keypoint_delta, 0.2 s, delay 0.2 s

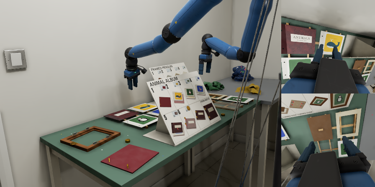R 436 217 1605, -7 100 5, 68 1 73, 94. L -63 261 1433, -2 93 37, 69 -26 68, 33. Base. Camera 433, -1 21 98, 100 5 0

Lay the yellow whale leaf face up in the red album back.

R410514448483495509485500507 L502505498499499500499499500 B500500500
